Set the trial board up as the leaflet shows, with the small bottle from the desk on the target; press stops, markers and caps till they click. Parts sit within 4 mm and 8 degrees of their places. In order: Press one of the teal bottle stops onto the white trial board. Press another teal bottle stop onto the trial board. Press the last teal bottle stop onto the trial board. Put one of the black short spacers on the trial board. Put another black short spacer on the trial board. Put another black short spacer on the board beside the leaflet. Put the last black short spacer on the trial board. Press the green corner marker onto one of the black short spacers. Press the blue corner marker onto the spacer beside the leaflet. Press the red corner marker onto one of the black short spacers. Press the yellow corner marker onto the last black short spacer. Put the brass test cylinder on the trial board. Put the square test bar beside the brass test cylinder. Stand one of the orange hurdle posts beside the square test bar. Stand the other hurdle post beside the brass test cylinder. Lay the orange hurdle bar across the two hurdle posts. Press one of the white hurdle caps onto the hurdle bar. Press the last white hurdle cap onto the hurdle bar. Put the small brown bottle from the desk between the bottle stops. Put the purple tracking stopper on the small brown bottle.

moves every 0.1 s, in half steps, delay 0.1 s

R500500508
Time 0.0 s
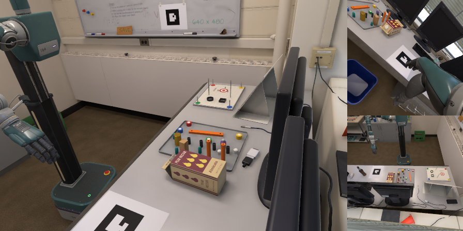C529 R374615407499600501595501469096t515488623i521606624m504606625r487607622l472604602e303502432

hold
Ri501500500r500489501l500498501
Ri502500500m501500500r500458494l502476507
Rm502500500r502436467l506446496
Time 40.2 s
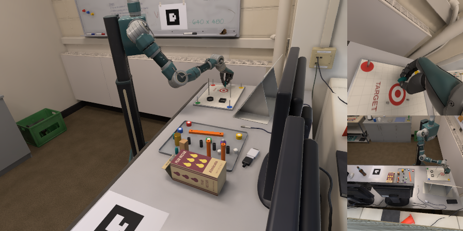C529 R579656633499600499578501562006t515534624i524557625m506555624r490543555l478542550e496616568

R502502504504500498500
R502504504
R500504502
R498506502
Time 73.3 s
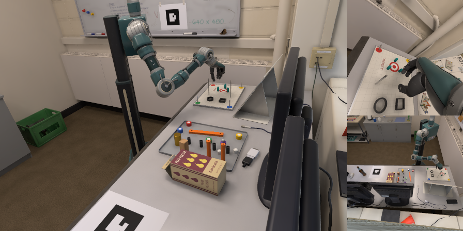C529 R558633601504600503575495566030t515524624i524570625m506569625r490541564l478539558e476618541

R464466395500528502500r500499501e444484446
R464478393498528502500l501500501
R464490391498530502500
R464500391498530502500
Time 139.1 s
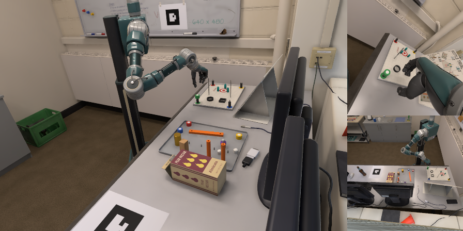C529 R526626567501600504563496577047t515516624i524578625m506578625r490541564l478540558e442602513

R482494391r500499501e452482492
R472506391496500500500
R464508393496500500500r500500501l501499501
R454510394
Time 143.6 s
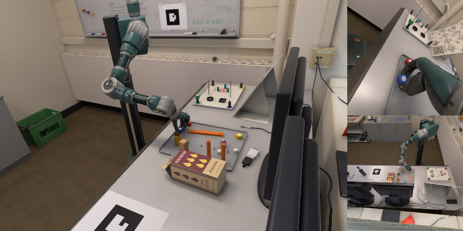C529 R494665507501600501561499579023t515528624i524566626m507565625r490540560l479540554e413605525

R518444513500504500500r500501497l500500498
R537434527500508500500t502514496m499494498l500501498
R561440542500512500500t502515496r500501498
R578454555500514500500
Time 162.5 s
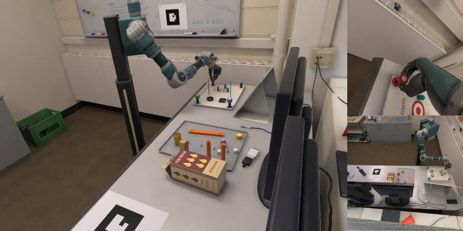C529 R561654654497600501565501576019t514528624i523564625m505560624r490543556l478542551e495618571

R500502500500500500500i500501500m500501500
R500502500t500499500i499502500m500502500
Rt500499500i499502500m500503500
R498494500t500498500i500502500m500503500
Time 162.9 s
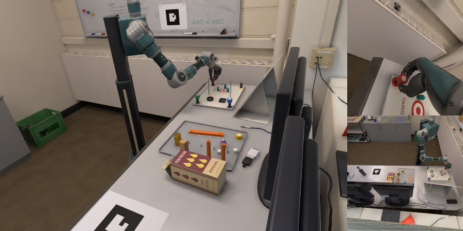C529 R561654653497600501566501576024t514525624i523566626m505562625r490543556l478542551e495618571

R496472498498502500500t500493500i500508500m500510500r500498503l501498502
R496448490498506500500t500491500i501511500m501514500r500497504l501498503
R499430464498518500500i501510499r500499505l501498506e511486468
R498430436500530500500i501505499r500499503e504490452
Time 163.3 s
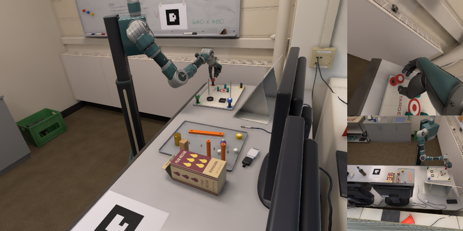C529 R561647651497600501568502574041t514518624i523575626m505573625r490541559l479540553e496617570

R499436408500542500500t501499500i500501500l500499503
R500448396500548500500r500500502l500500502
R500454390498552500500r500500502l500500502
R500458390498552500500
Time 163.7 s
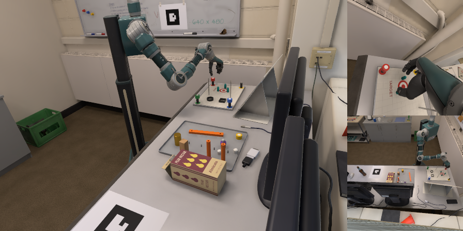C529 R562635633498600502586501551046t515516624i524578625m506577625r490540562l479539558e494616560

R500462390498554500500r500500502
R502468386498554500500r500500502l500500501e482490449
R500480384498556502500e480488447
R500492382498556502500r500500502
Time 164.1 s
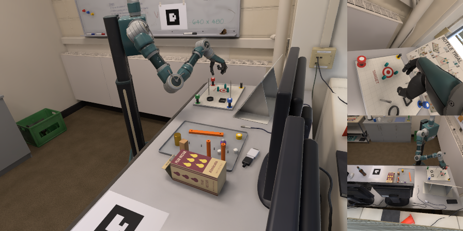C529 R562628610499600502599501516046t515516624i523578625m506577625r490540565l478539559e489616550

R500500384498556500500
R500502382498556500500
R500504382498556500500
R500506382498556500500
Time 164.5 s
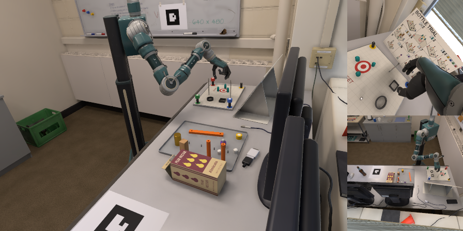C529 R563628586499600502597502478046t515516624i523578625m506577625r490540566l478539560e483615541

R500504382498556500500
R500504382498556500500e483492473
R500504382498556502500e487490474
R500504382496556502500
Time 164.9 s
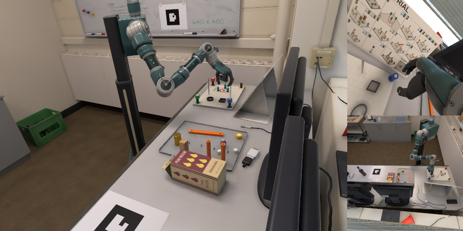C529 R564629563499600502582502442046t515516624i523578625m506577625r490540566l478539560e478614536

R500502382496554500500
R500504384498554500500
R500502382498556500500
R500502382498556500500
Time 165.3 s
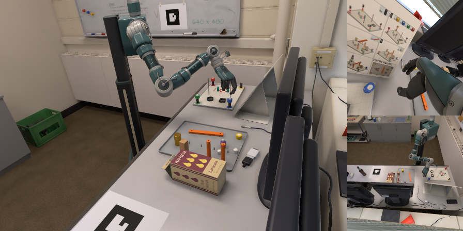C529 R564631539499600502554502416046t515516624i523578625m506577625r490540566l478539560e477613533

R500502382496556500500
R500502384498556500500
R500502384498556500500
R500504384498556500500
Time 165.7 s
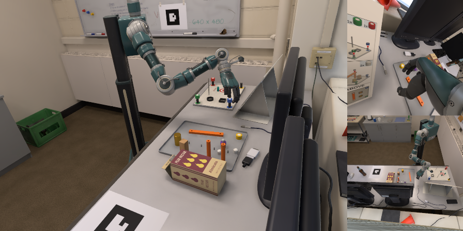C529 R565631518499600501523501403046t515516624i523578625m506577625r490540566l478539560e481610532

R500516388498554502500
R500532394498550500500
R501560412498542500500
R500584434498532500500
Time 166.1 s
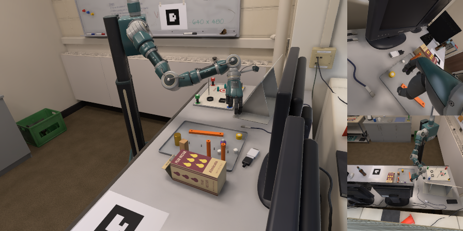C529 R566636492499600501482501402046t515516624i523578625m506577625r490540566l478539560e489605531

R500598456498522500500
R499594470498514500500
R499574482498508500500
R498552492498504498500
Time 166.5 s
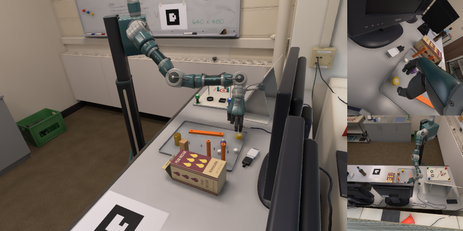C529 R566655483498600501467501405046t515516624i523578625m506577625r490540566l478539560e495602534

R500526500498502498500
R498510502
hold
hold
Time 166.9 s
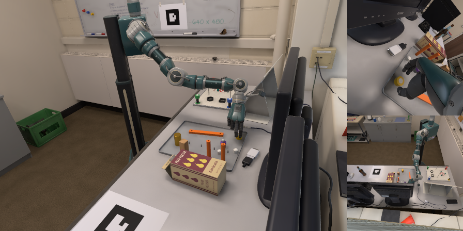C529 R566660482499600501466500406046t515516624i523578625m506577625r490540566l478539560e497602536

R498510504t500505500i500495500m500496500
R498520504
R498524504i500495500m500496500
R498518502t500504500i500495500m500496500
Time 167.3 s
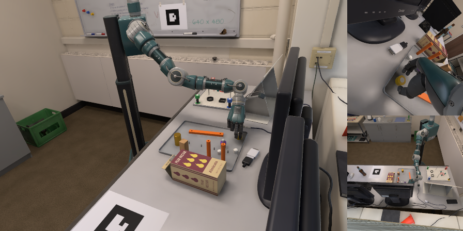C529 R566663482498600501466500406038t515520624i523573625m506574625r490540566l478539560e497602537

R496512504i500495500m500496500
Rt500503500i500495500m500496500
Rt500503500i500495500m500496500
R498498502t500503500i500495500m500496500
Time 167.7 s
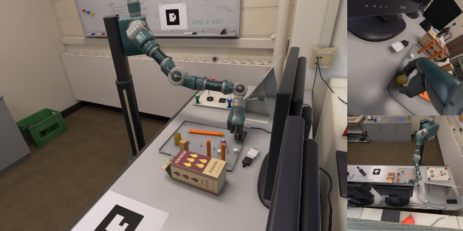C529 R566665483499600500466500406030t515523624i523568625m506569625r490540566l478539560e498602537

R498498502t500504500i500495500m500496500
Rt500499500i500499499m500496500
Rm500496500
Rt500499500m500496501
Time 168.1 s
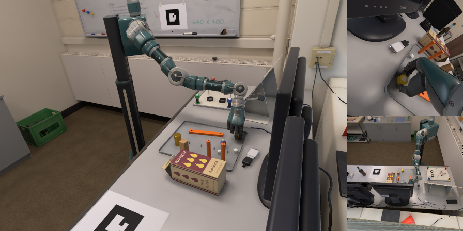C529 R566665483499600501466500406025t515525624i524565626m506565625r490540566l478539560e498602537

Ri500501500m500496500
Rt500504499m500500499
Rt501510498i500498500m500498498r500500498l501500498
Rr500500497
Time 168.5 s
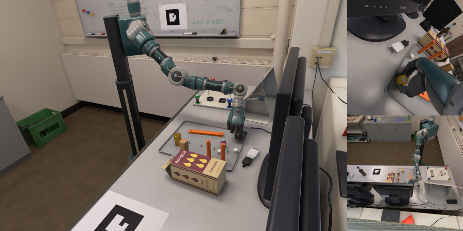C529 R566665483499600501466500406026t515523624i524565625m506562625r490540566l478539560e498602537

Rt500507499m500496499l501500497
Rt500507499i499496499r500500497
Rt500509498i499495498m500494498r500500497l501500497
Rt500510498
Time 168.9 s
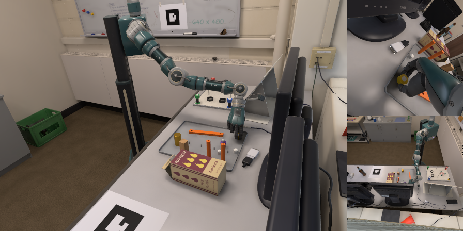C529 R566665483499600501466500406023t515526624i524565625m506563625r491540563l479539557e498602537

Rt500511498i499494499m500493498r500500497l500500498
R496496502m500494498l500500498
Rr499500497l500500498
hold
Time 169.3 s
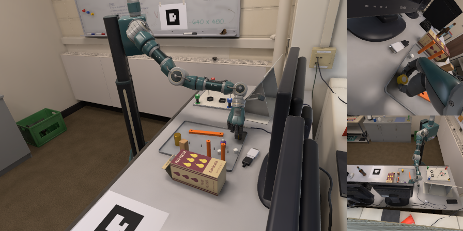C529 R566665483499600501466500406022t515526624i523564625m506562625r491540560l479539554e498602537

Rr500501498l500501498
hold
hold
R500472504500498500500t501512497r499501499l500501499
R504444506500496500500
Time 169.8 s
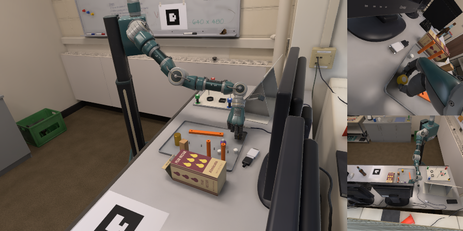C529 R566665483499600501466500406022t515526624i523564625m506562625r491541557l479540551e498602537

R516414513500494500500
R525400517500490500500m500494497r500502499l500501500
R537390523498486500500
R539390525500482500500t501513497m500493497e522468489
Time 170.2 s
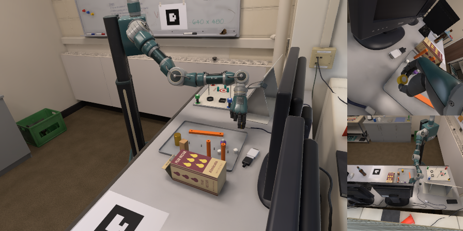C529 R570648485499600500471500404022t515526624i523564625m506562625r490542556l478541551e497601536

R543392530500480500500t501515496i499493498
R543392530500480500500t501517496m499492497
R545392532500480500500
R545392532500480500500
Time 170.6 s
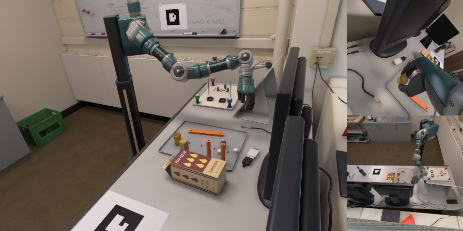C529 R579627490499600500484500401022t515526624i523564625m506562625r490543556l478542551e502595534

R545394534500478500500t501513496i499494498m500493497
R545396536500478500500t501511497i500495498m501494498
R549398540500476500500
R552406544500472500500
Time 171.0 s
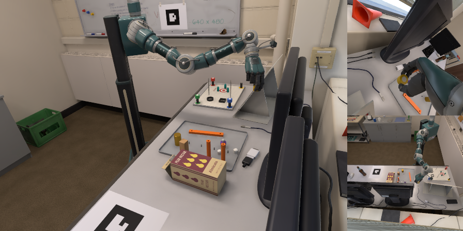C529 R589606497499600500499500400022t515526624i524564625m506562625r490543556l478542551e510586536

R564428556500464500500i499495499
R574452569502458500500
R579476583502452498500t501512497
R579490589500448498500t501513497i499494498m499493497
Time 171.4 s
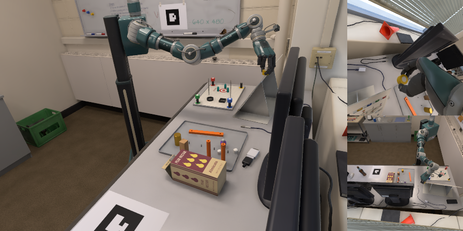C529 R600594506498600500521500402022t515526624i524564625m507562625r490543556l478542551e518576542

R573498595500446498500t502515496i499493498m499492497
R568498599500446498500t502516496
R560500602500444498500i499493498
R552500606500442498500m500492497
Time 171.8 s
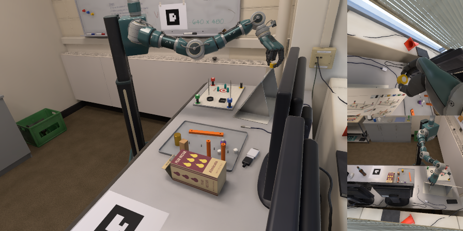C529 R617593527499600500558501419022t515526624i524564625m506562625r490543556l478542551e523572550

R542500612500442500500
R536498615502442500500
R526498619502442498500
R518498619502442498500t501515496m500493497e505504526
